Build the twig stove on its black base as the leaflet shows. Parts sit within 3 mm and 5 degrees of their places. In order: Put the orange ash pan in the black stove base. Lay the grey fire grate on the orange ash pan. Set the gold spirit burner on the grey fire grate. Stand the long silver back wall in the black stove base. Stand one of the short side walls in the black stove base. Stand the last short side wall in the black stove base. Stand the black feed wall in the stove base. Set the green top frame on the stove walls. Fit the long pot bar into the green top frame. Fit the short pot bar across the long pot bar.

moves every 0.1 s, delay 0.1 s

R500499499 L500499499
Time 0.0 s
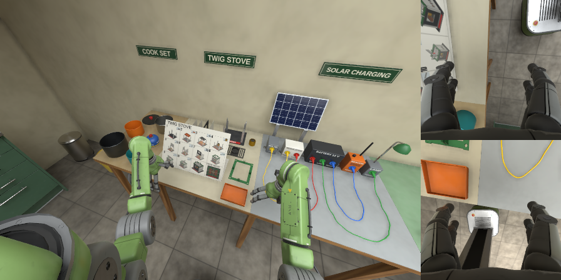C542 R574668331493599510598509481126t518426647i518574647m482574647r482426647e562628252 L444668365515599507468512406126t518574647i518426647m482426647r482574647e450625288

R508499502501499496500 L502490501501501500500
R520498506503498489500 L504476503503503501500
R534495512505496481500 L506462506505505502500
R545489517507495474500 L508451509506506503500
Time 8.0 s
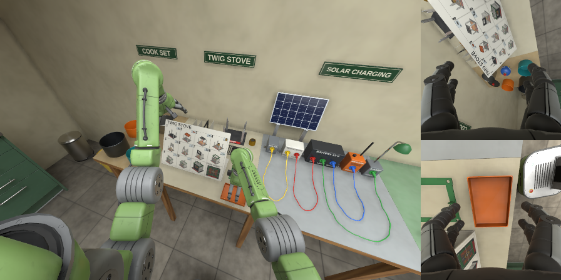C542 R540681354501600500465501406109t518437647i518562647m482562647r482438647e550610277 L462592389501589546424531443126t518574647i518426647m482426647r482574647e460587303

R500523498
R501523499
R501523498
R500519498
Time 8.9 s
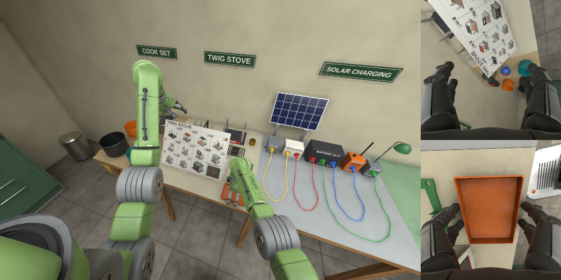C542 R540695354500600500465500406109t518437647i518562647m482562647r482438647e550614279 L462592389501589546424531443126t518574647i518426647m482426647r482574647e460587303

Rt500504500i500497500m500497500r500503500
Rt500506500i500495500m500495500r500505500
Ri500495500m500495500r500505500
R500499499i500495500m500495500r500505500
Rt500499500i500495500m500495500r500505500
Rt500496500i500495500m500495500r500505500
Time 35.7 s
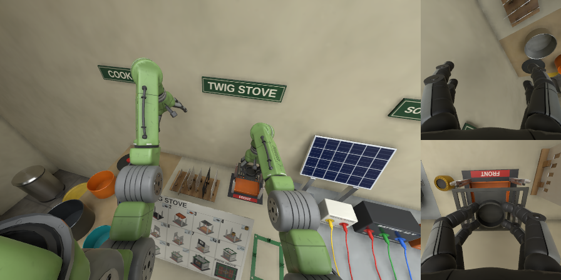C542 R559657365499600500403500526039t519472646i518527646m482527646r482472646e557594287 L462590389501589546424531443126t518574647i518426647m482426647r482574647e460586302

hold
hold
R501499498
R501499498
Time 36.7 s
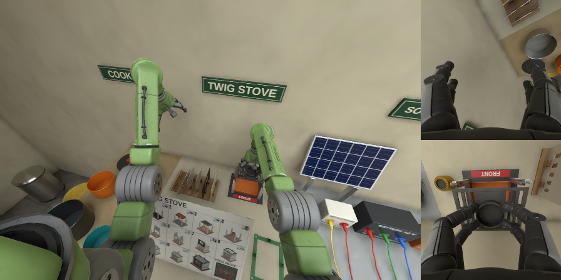C542 R559658365500600500403500526039t519472646i518527646m482527646r482472646e557596287 L462590389501589546424531443126t518574647i518426647m482426647r482574647e460586302

R500515498
R500518499
R501522499
R500527498
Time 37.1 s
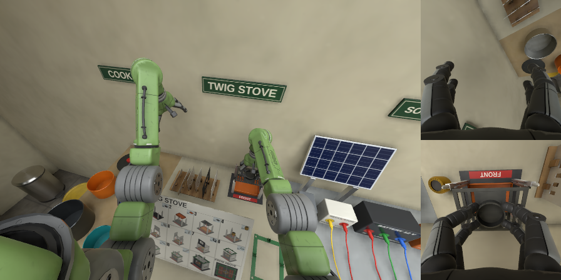C542 R559665365500600500404500526039t519472646i518527646m482527646r482472646e557598287 L462590389501589546424531443126t518574647i518426647m482426647r482574647e460586302

R500533498
R500534498
R500532498
R500524499
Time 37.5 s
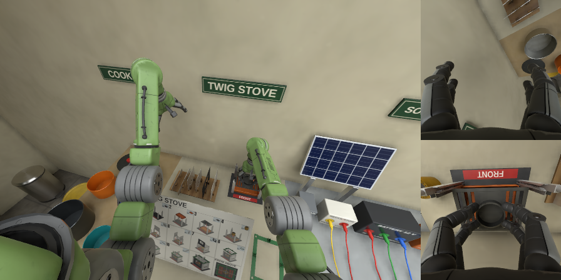C542 R559680365500600499403500526039t519472646i518527646m482527646r482471646e557605288 L462590389501589546424531443126t518574647i518426647m482426647r482574647e460586302

R500516499
R500506499
hold
hold
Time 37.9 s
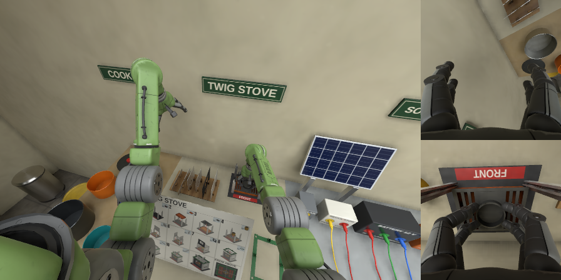C542 R559686365500600500404500526039t519472646i518527646m482527646r482472646e557606289 L462590389501589546424531443126t518574647i518426647m482426647r482574647e460586302

R501499498
Rt500508498i501488497m501488497r501513497
Rt500503499i500496499m500496499r500504499
Rt500499500i500501500m500501500r500499500
Rt500499500i500501500m500501500r500499500
Rt500498500i500502500m500502500r500498500
R500500498t500498500i500502500m500502500r500498500
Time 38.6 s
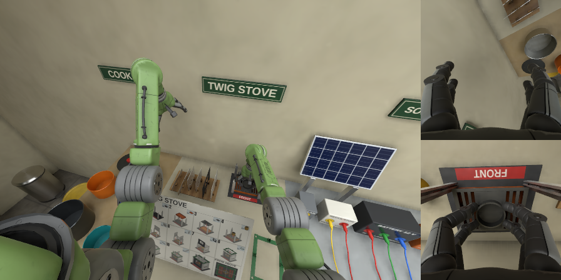C542 R559686365500600500404500526043t519470646i518529647m482530646r482470646e557606289 L462590389501589546424531443126t518574647i518426647m482426647r482574647e460586302

Rt500494500i500507500m500506500r500494500
Rt500494500i500507500m500507500r500494500
hold
hold
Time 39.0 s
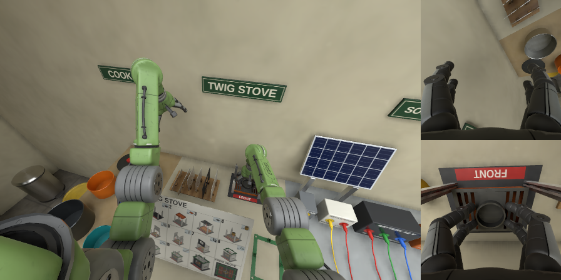C542 R559687365500600500403500526054t519465646i518535647m482535646r482465646e557606289 L462590389501589546424531443126t518574647i518426647m482426647r482574647e460586302

hold
hold
R500485499t500497500i500503500m500503500r500497500
R500470499t500495500i500505500m500504500r500496500e500492498
R500458499e500489497
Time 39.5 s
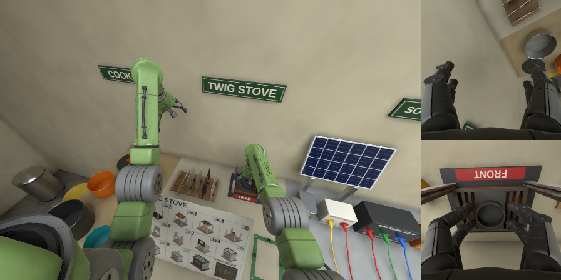C542 R559683365500600500403500526059t519462646i518537646m482538646r482462646e557605288 L462590389501589546424531443126t518574647i518426647m482426647r482574647e460586302

R500455497
R500452498i500501500
R502453498
R507451495502498500500
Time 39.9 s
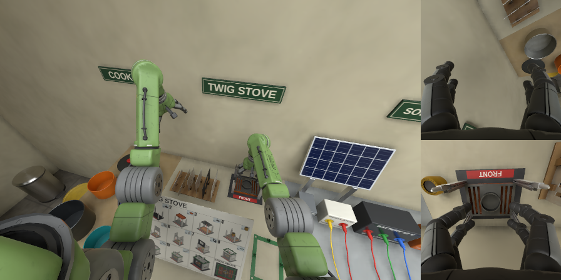C542 R559668365500600501404500526066t519459646i518541646m482540646r482460646e557602287 L462592389501589546424531443126t518574647i518426647m482426647r482574647e460587302

R514453491505497499500
R526461483510494499500
R537469476514491498500
R544481471515489497500
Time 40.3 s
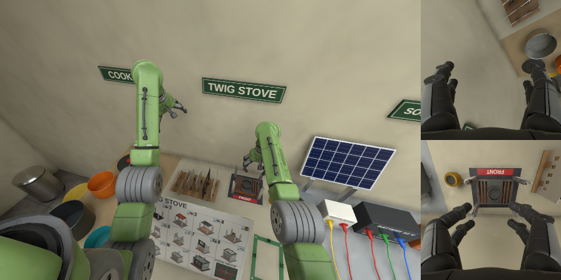C542 R564649362501600509402499522066t519459646i518541646m482540646r482460646e559598279 L462592389502589545424531443126t518574647i518426647m482426647r482574647e460586302

R547491470515488496500
R547506471512487496500
R545519474508487496500
R539533479503487497500
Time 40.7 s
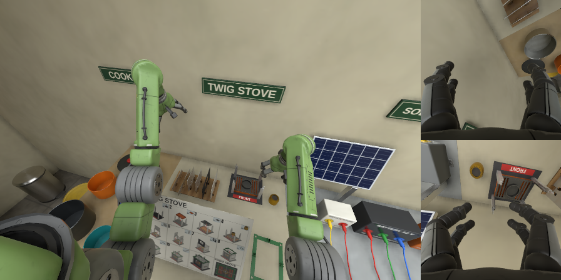C542 R585646350502595531400502502066t519459646i518541646m482540646r482460646e564610258 L462591390501589546424531443126t518574647i518426647m482426647r482574647e460586303

R529542483499486498500
R513548489495486500500
R499550495494488502500
R493541499495492502500
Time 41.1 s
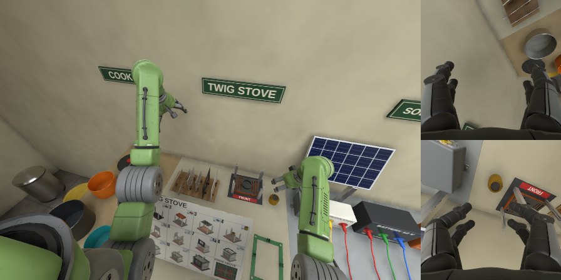C542 R594661344498595530401503484066t519459646i518541646m482540646r482460646e567615255 L462591390501589546424531443126t518574647i518426647m482426647r482574647e460586303

R494531499
R497516498499499500500
hold
hold
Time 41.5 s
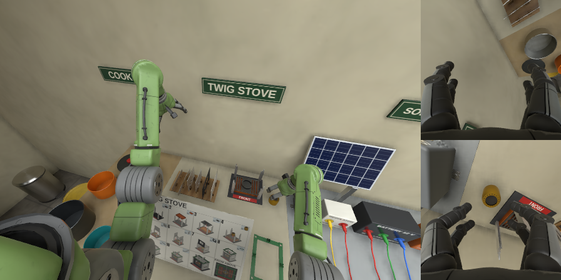C542 R592675344494597525403500477066t519459646i518541646m482540646r482460646e567619256 L462591389501589546424531443126t518574647i518426647m482426647r482574647e460587302

hold
hold
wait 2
R499499499
hold
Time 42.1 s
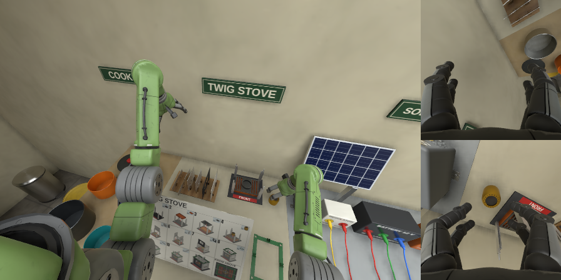C542 R592675344494597525403500477066t519459646i518541646m482540646r482460646e567619256 L462591389501589546424531443126t518574647i518426647m482426647r482574647e460586303

hold
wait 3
R500499500
hold
hold
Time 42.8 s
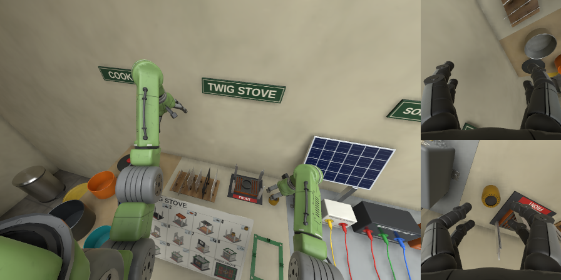C542 R592675344494597525403500477066t519459646i518541646m482540646r482460646e567619256 L462591389501589546424531443126t518574647i518426647m482426647r482574647e460586303

hold
R499510499
R499520499
R499525498
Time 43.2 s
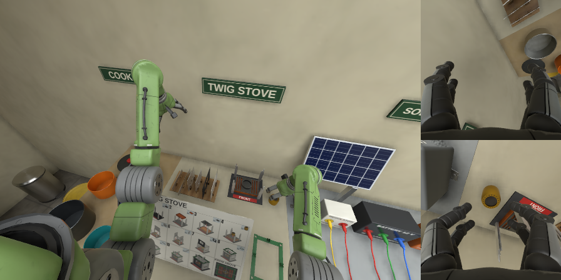C542 R592679344494597525403500477066t519459646i518541646m482540646r482460646e567620257 L462591389501589546424531443126t518574647i518426647m482426647r482574647e460587303

R500525499501500500500
R500524499
R500520499
R500511499
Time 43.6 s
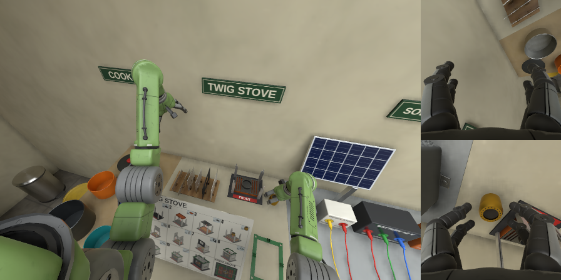C542 R592689344494597525403500477066t519459646i518541646m482540646r482460646e567623256 L462591389501589546424531443126t518574647i518426647m482426647r482574647e460586303

hold
R499500498
hold
Rt500503500i500497500m500497500r500503500
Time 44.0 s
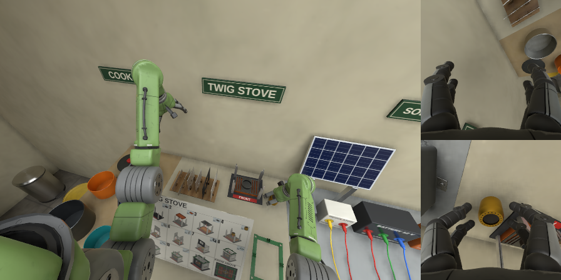C542 R592690344494597525403500477066t519459646i518541646m482540646r482460646e567624256 L462591389501589546424531443126t518574647i518426647m482426647r482574647e460586303

Rt500505500i500495500m500495500r500505500
hold
Rt500505500i500495500m500495500r500505500
Rt500505500i500495500m500495500r500505500
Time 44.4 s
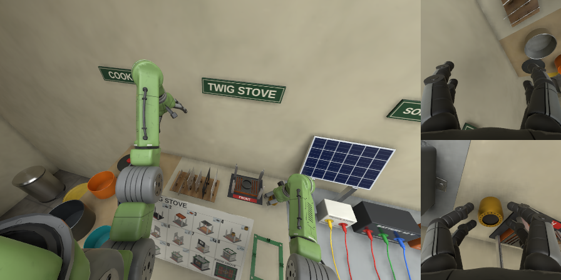C542 R592690344494597525403500477057t519464646i518536646m482536646r482464646e567624256 L462591389501589546424531443126t518574647i518426647m482426647r482574647e460586303

R500499499i500495500m500495500r500505500
Rt500504500i500495500m500495500r500505500
Rt500504500i500495500m500495500r500505500
Rt500504500i500495500m500495500r500505500
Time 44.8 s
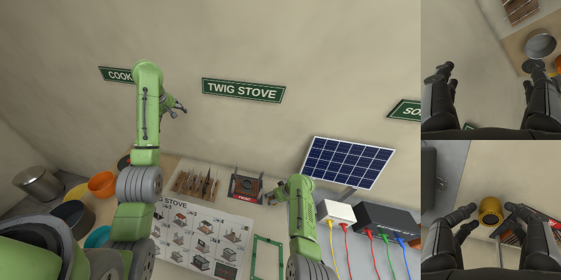C542 R592690344494597525403500477046t519469646i518531647m482530647r482470646e567624256 L462591389501589546424531443126t518574647i518426647m482426647r482574647e460586303

Rt500504500i500495500m500495500r500505500
Rt500504500i500495500m500495500r500505500
Rt500504500i500495500m500495500r500505500
Rt500504500i500495500m500495500r500505500
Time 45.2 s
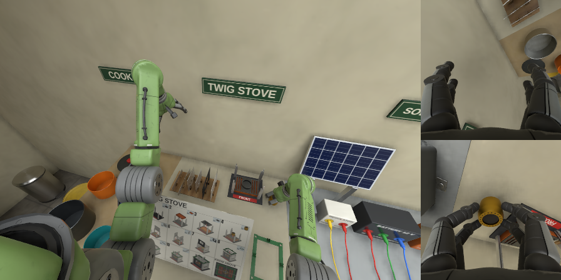C542 R592690344494597525403500477037t519473646i518526647m482525646r482475646e567624256 L462591389501589546424531443126t518574647i518426647m482426647r482574647e460586303

Rt500501500i500499500m500495500r500505500
Rt500502500i500496499m500497499r500504499
Rt500507498i500488496m500489496r500511496
Rt500512496i500481494m500483494r500517494
Rt500510497i500485495m500486495r500514495
Rm500487496r500513496
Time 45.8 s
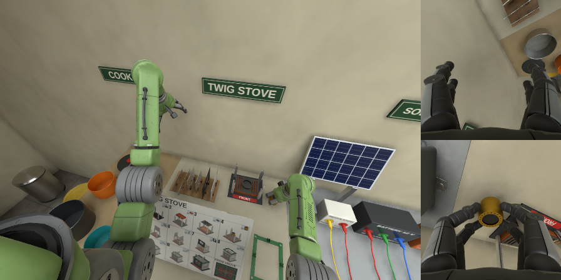C542 R592690344494597525403500477032t519476646i518523646m482522646r482477646e567624256 L462591389501589546424531443126t518574647i518426647m482426647r482574647e460586303

Rt499508498i500487496
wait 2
R500490499
R500480499
R502470500500499500500t500510497i500486496m500487496r500514496
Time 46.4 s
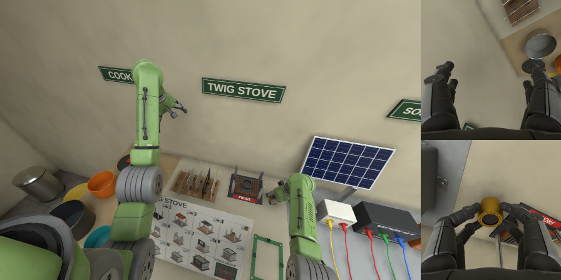C542 R592687344494597525403500477032t518475646i518523646m482522646r482477646e567623256 L462591389501589546424531443126t518574647i518426647m482426647r482574647e460586303

R504465501499496499500
R508456504498493498500t500511497i500484495m500485495r500516495
R509449506497490497500t500512496i500482494m500483494r500518494e508482519 Le500499501
R506445508497489497500t500513495i500481493m500482493r500519493
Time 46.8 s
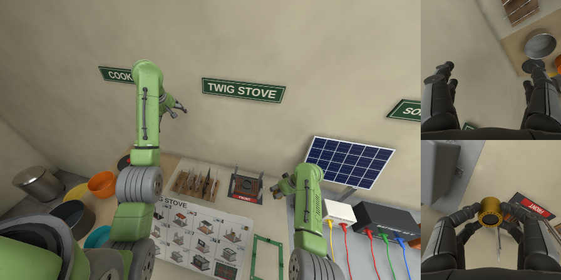C542 R594672345494597523404502470031t519476646i518523646m482522646r482477646e568619258 L462591389501589546424531443126t518574647i518426647m482426647r482574647e460586303

R499446510498490498500
R485449511500495500500m500482494
R472455512502500501500
R461465512503504502500
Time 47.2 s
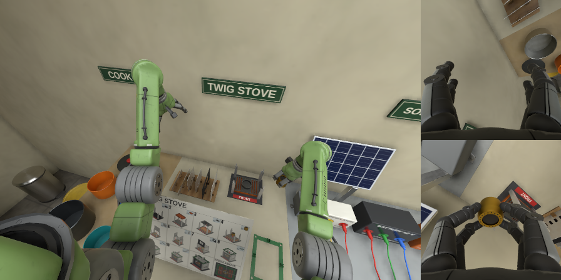C542 R591651349494597521408503461031t519476646i518523646m482522646r482478646e569609264 L462591389501589546424530443126t518574647i518426647m482426647r482574647e460586302

R454474514503506503500 L499499498
R451487518502507503500
R451500521500507502500
R456514522497506501500
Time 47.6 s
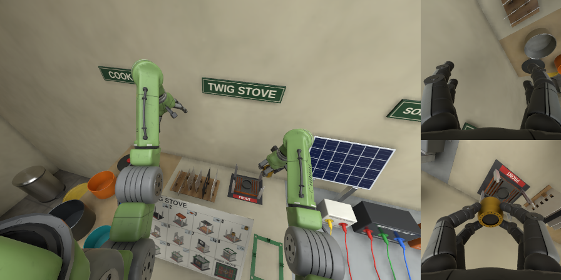C542 R573642357493597525405501469031t519476646i518523646m482522646r482478646e564604268 L462591390501589546424531443126t518574647i518426647m482426647r482574647e460586303

R463524520496505500500
R476527514
R488524506499501500500
R497514500
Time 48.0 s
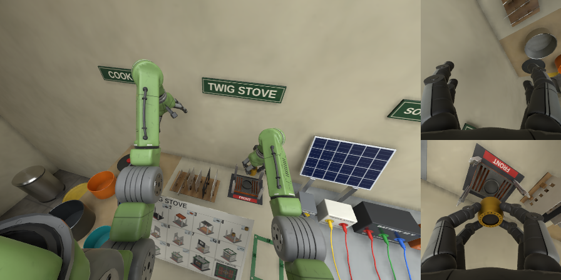C542 R559652364495598521403500475031t519476646i518523646m482522646r482478646e559604274 L462592389501589546424530443126t518574647i518426647m482426647r482574647e460586302

hold
hold
R501499499
hold
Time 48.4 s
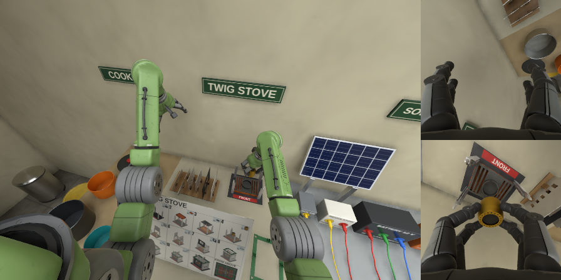C542 R559655365494598521403500475031t519476646i518523646m482522646r482478646e558606275 L462591389501589546424531443126t518574647i518426647m482426647r482574647e460586302

hold
hold
hold
hold
hold
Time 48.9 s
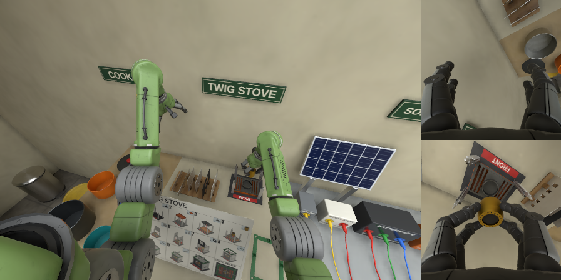C542 R559655365494598521403500475031t519476646i518523646m482522646r482478646e558606275 L462591389501589546424531443126t518574647i518426647m482426647r482574647e460586302

hold
R501499498
hold
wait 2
R500500499501500500500
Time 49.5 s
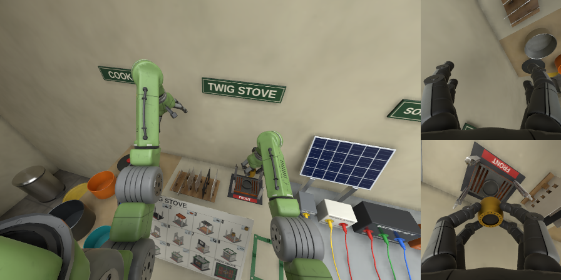C542 R559655365494598521403500475031t519476646i518523646m482522646r482478646e558606275 L462591389501589546424531443126t518574647i518426647m482426647r482574647e460586302

R500502499502500501500
R500506498503500501500
R501509498
R501512499
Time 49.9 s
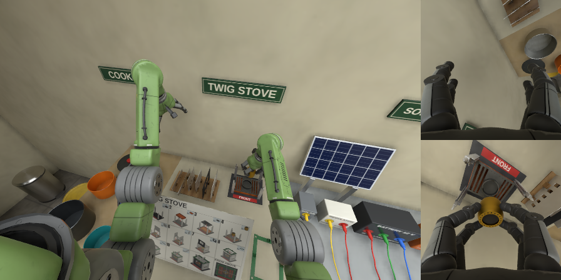C542 R559657365494597524403500475031t519476646i518523646m482522646r482478646e559607274 L462591389501589546424531443126t518574647i518426647m482426647r482574647e460586302

R500514499
R500516499
R500520498
R500525498
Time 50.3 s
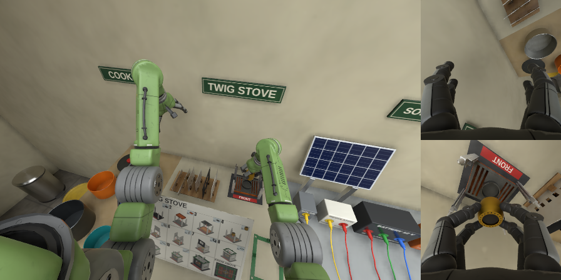C542 R559663365494597524403500475031t519476646i518523646m482522646r482478646e559610273 L462591389501589546424531443126t518574647i518426647m482426647r482574647e460586302

R500530498
R500530499
R501526499
R500519499
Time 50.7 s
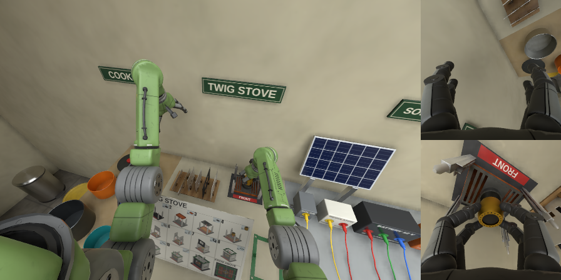C542 R559676365494597523403500475031t519476646i518523646m482522646r482478646e558614273 L462591389501589546424531443126t518574647i518426647m482426647r482574647e460586302

R500513498
R500510499
R500509498
R500505499
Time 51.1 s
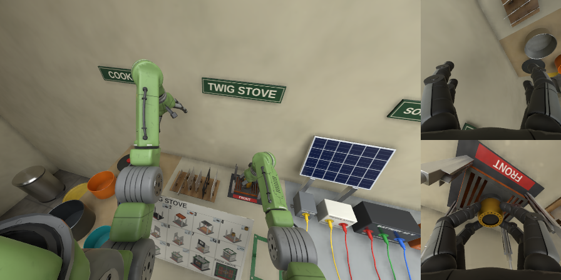C542 R559682365494597524403500475031t519476646i518523646m482522646r482478646e559617272 L462591389501589546424531443126t518574647i518426647m482426647r482574647e460586302

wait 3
Rt500506498i500490497m500490497r500510497
Rt500499500i500499500m500499500r500501500
Ri500501500m500501500r500499500
Rt500499500i500502500m500502500r500499500
Rt500499500i500502500m500502500r500499500
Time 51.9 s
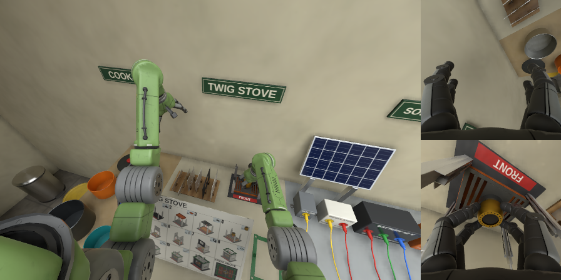C542 R559683365494597524403500475034t519475646i518524646m482523646r482476646e559617273 L462591389501589546424531443126t518574647i518426647m482426647r482574647e460586302

Rt500497500i500502500m500502500r500498500
Rt500491500i500510500m500511500r500489500
Rt499491500i500510500m500511500r500488500
Rr500491500
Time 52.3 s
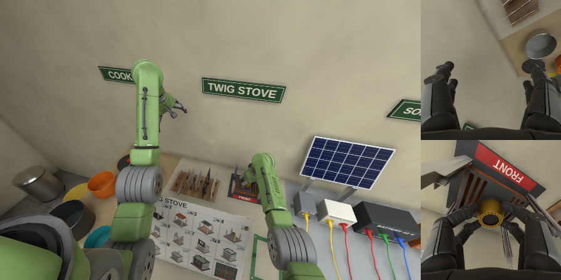C542 R559683365494597524403500475045t519469646i518530646m482529646r482470646e558617273 L462591389501589546424531443126t518574647i518426647m482426647r482574647e460586302

Rt499497501
hold
hold
R501492499
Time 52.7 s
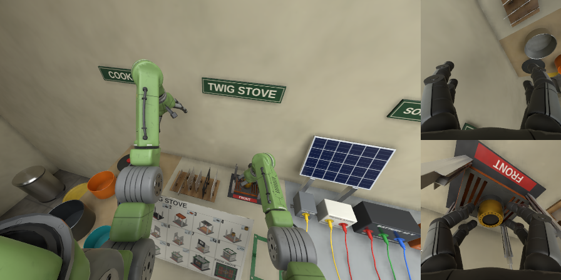C542 R559683365494597524403500475056t518464647i518536646m482536646r482464646e558617273 L462591389501589546424531443126t518574647i518426647m482426647r482574647e460586302

R501479499
R500465499
R500457499
R500459498
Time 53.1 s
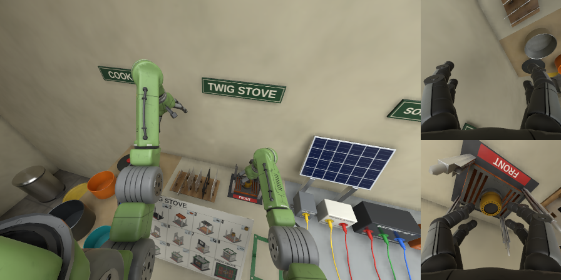C542 R559671365494597524403500475056t518464647i518536646m482536646r482464646e558613272 L462591389501589546424531443126t518574647i518426647m482426647r482574647e460586302

R500465498
R500476499
R501488499
hold
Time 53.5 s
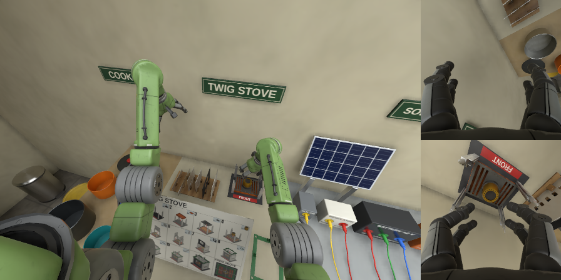C542 R559660365494597524403500475056t518464647i518536646m482536646r482464646e559610273 L462591389501589546424531443126t518574647i518426647m482426647r482574647e460586302

hold
R500500499
R494497499502502500500t500506499i500495500m500495500r500505500
R482491498505504500500t500512499i500489500m500489500r500511500
R469485497508507501500t500512500i500488500m500488500r500512500
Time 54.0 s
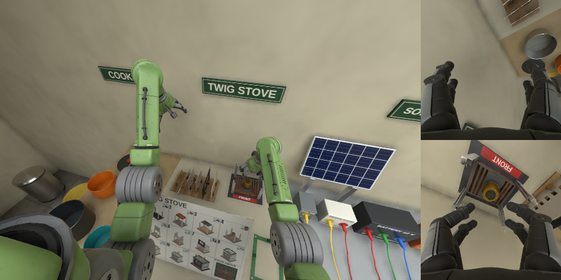C542 R557660365494597526403500477051t518467646i518534646m482534646r482466646e557610271 L462591389501589546424531443126t518574647i518426647m482426647r482574647e460586302

R459481496510511502500t500511500i500488500m500488500r500512500
R454479495510514503500t500510500i500488500m500489500r500512500
R453478495508515504500t500503499i500495499m500495499r500505499
R456482495504516505500t500501500i500499500m500499500r500501500
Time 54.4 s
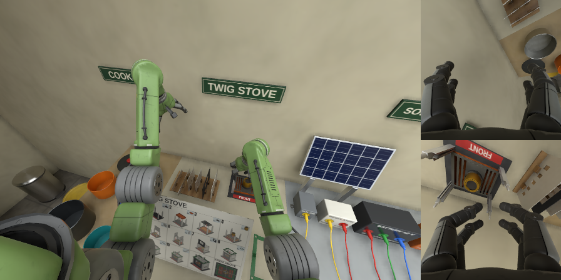C542 R540652364497592539400500493022t518481646i518520647m482520646r482480647e551611265 L462591389501589546424531443126t518574647i518426647m482426647r482574647e460586303

R459488495499516505500t500500501i500499500m500499500r500501500
R463495495493515504500t500506499i500492498m500493498r500508498
R466503496488513503500t500501500i500499500m500499500r500501500
R469512496486511501500t500502499i500497499m500497499r500503499
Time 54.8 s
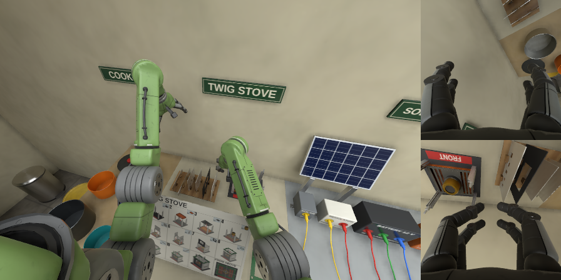C542 R525648363500593538401495513019t518482647i518518646m482518646r482482646e545607267 L462591390501589546424531443126t518574647i518426647m482426647r482574647e460586303

R471520496485509500500t500506498i500492498m500492498r500508498
R477524496488507499500t501500500i500500501m500500501r500500501
R486524496493504499500t500504499i500494498m500494498r500506498
R495518497497501500500t500497502i500504502m500504502r500495502
